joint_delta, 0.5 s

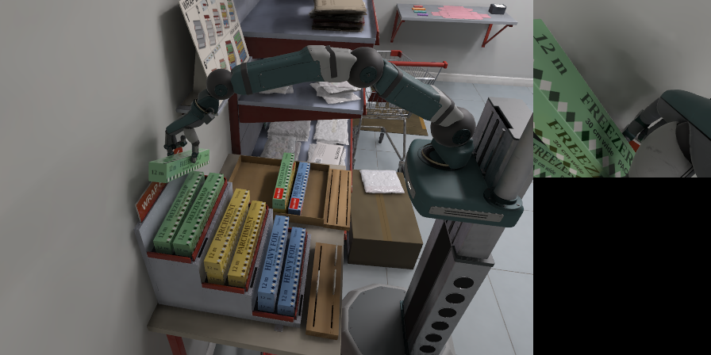R joints -15 51 50 40 18, 796 219 1263, 0 19 -98, 100 1 0, 27, tips 15 16 124, 16 73 126, 6 44 63. Torso joints 829. Base. Camera 407 986 1845, 15 -77 -62, -98 -19 -1

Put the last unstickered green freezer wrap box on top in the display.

R492531531430509485t500513498i501486497m500500500 B500500500
